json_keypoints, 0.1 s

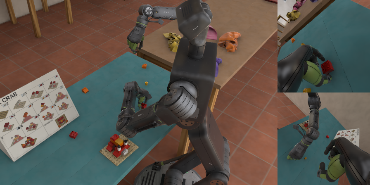R 331 -289 335, 0 -1 -100, 26 97 -1, 14, tips 17 26 106, 17 67 108, 7 43 74, -10 40 66, -21 39 59. L 267 -212 23, 0 -1 -100, 31 95 -1, 29, tips 15 -16 124, 15 -77 125, 6 -44 74, -10 -40 66, -21 -39 59. Base. Camera 29 981 1164, 17 -74 -65, -97 -25 4
{"right": {"points": [330.7, -288.5, 455.0, 326.9, -305.8, 335.2, 335.6, -272.9, 334.9], "thumb": [16.9, 26.3, 106.4], "index": [17.2, 67.1, 107.7], "middle": [6.5, 43.5, 73.8], "ring": [-9.7, 40.2, 65.9], "little": [-21.1, 38.8, 59.2]}, "left": {"points": [266.8, -211.4, 143.4, 274.4, -189.0, 23.2, 258.9, -235.8, 23.6], "thumb": [15.1, -16.2, 124.4], "index": [15.3, -77.1, 125.2], "middle": [6.4, -43.9, 74.1], "ring": [-9.7, -39.9, 65.7], "little": [-21.5, -39.1, 59.5]}, "base": [0.0, 0.0, 0.000]}

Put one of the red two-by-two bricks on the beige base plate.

{"right": {"points": [330.7, -288.4, 455.0, 326.8, -306.0, 335.1, 335.6, -272.8, 334.9], "thumb": [17.0, 26.5, 106.4], "index": [17.1, 67.1, 107.6], "middle": [6.5, 43.5, 73.9], "ring": [-9.8, 40.8, 65.4], "little": [-21.1, 39.1, 58.8]}, "left": {"points": [265.5, -212.8, 142.3, 271.9, -193.7, 22.2, 258.6, -233.8, 22.5], "thumb": [15.1, -21.1, 124.3], "index": [15.3, -73.1, 125.2], "middle": [5.7, -43.9, 73.8], "ring": [-9.8, -40.0, 65.8], "little": [-21.3, -39.1, 59.5]}, "base": [0.2, 0.0, 0.000]}
